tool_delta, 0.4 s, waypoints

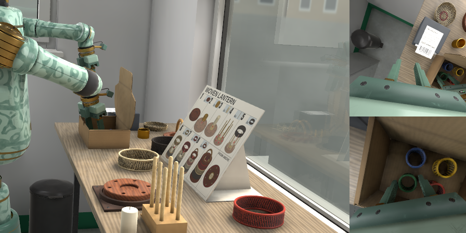R -262 510 1996, 19 96 19, 74 -2 -67, 55. L -317 354 2223, 22 97 13, 49 0 -87, 35. Base. Camera 535, 2 21 98, 100 -8 0

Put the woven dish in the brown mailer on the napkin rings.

R514524381523519458500 L606519570503506493500 B500500500
